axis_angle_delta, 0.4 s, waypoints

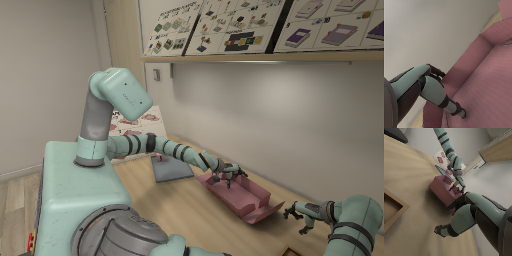R 625 -241 807, 0 31 -95, -1 95 31, 28, tips 13 12 105, 13 68 106, 5 37 62. L 671 52 790, 37 -9 -92, -90 22 -38, 57, tips 11 7 104, 13 -88 104, 5 -37 63. Base. Camera 74 -505 1314, 51 79 -32, 84 -55 -2

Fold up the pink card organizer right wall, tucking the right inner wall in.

right position: 0.1 0.0 0.0; gripper: 2.8; thumb: 0.0 0.0 0.0; index: 0.0 0.0 0.0; middle: 0.0 0.0 0.1
left position: 0.1 0.1 -1.2; rotation: -0.18 -0.98 -0.02 1.3; gripper: 6.7; thumb: 0.6 1.0 -0.3; index: 0.0 0.0 0.0; middle: 0.1 -0.1 0.1
base: 0.0 0.0 0.0
